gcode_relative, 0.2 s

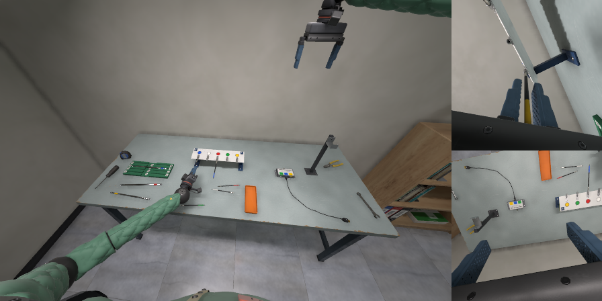R 800 -296 742, 0 0 -100, 0 100 0, 110. L 800 242 119, 99 -13 -6, 4 64 -77, 16. Camera 148 3 880, 74 3 -67, 4 -100 0

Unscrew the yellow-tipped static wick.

T1 G91 G1 X0.0 Y-0.4 Z0.0
T2 G91 G1 X-0.2 Y0.1 Z-0.1 A22.6 B-1.5 C-0.3 S16.4
